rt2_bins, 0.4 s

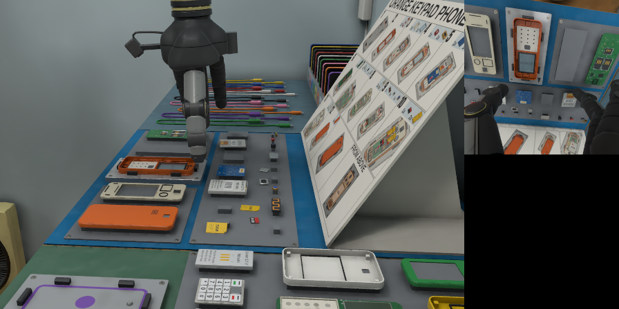R 764 -53 59, 6 1 -100, -8 100 0, 127, tips 0 -78 176, 30 125 157, 0 73 178, -30 125 157. Camera 866 -776 293, -7 93 -35, 100 7 0

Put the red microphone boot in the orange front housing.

0 152 151 127 128 132 139 86 128 135 128 128 128 128 128 117 128 128 128 128
